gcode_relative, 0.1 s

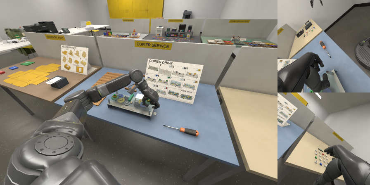R 406 -412 222, 42 2 -91, 91 4 42, 96, tips 15 -12 123, 21 106 124, 4 106 125, -13 107 122, -28 104 102. L 461 263 117, -1 3 -100, -26 96 3, 12, tips 18 -27 106, 18 -66 108, 6 -44 74, -10 -40 66, -22 -39 59. Base. Head 37 38. Camera 78 51 597, 61 47 -64, 60 -80 -2

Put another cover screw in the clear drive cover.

T1 G91 G1 X0.5 Y-0.4 Z-0.4
T2 G91 G1 X-12.6 Y14.7 Z-1.2 A-0.4 B-0.2 C3.0 S10.3
